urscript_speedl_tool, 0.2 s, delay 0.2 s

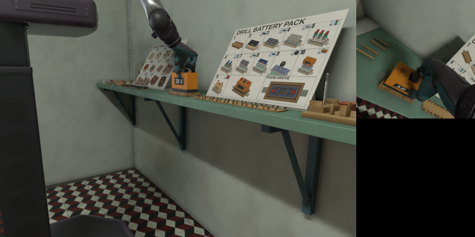R 33 22 1046, 5 100 7, 86 -7 51, 31, tips 13 15 124, 14 76 125, 7 45 62, -10 43 56, -22 42 51. Base. Camera 907, 0 19 98, 100 0 0

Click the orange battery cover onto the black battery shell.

speedl(in_tool([-0.001, -0.002, 0.029, 0.00, 0.00, 0.00]), a=5)
rq_move(214)
set_thumb([0.000, 0.000, 0.000])
set_index([0.000, 0.000, 0.000])
set_middle([0.000, 0.000, 0.000])
set_ring([0.000, 0.000, 0.000])
set_little([0.000, 0.000, 0.000])
set_base([0.000, 0.000, 0.00])
